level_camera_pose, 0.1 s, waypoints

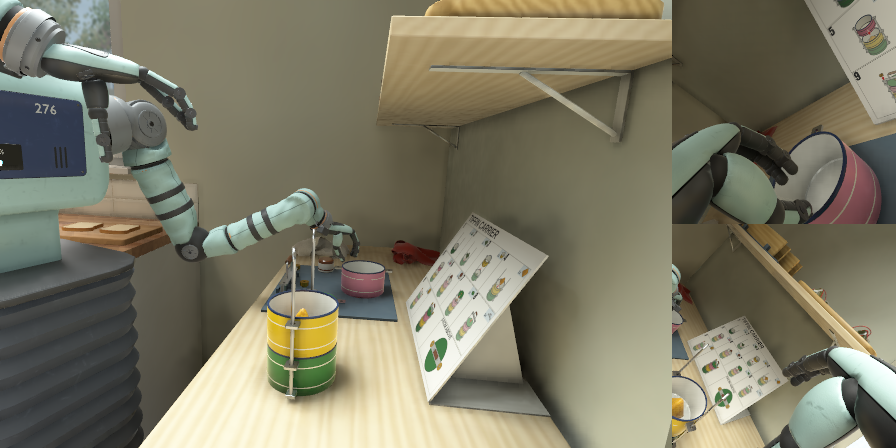R -221 -8 451, 38 91 19, 81 -42 40, 81, tips 13 -10 103, 20 89 104, 5 90 105. L 45 276 993, 23 96 15, -78 28 -56, 24, tips 13 -21 104, 20 -58 105, 5 -58 105. Base. Camera 1259, 1 19 98, 100 -4 0
R445498363538591519581458540081t500500500i500500500m500500500 L511569498523596515422528444024t500500500i500500500m500500500 B500500500

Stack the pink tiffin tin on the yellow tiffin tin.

R445498362 L511569499523596516422528444023 B500501500
